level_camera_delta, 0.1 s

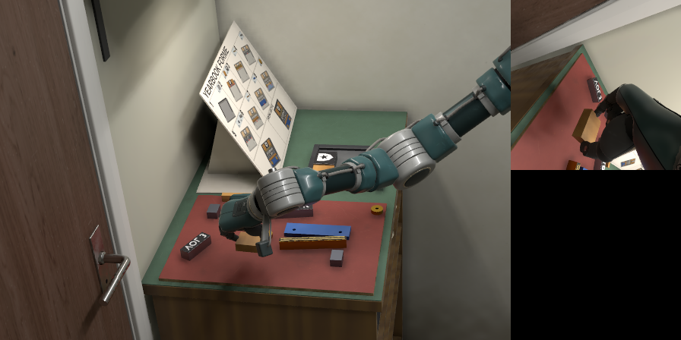R -109 1016 1385, 13 86 49, -97 0 25, 30, tips 15 12 125, 14 71 125, 7 43 64, -10 41 57, -21 40 52. Base. Camera 1096, -5 52 85, 100 9 0

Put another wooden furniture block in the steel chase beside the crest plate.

R526499544500500499485t501522497i504479494m500501499r499501499l500500500 B500500500
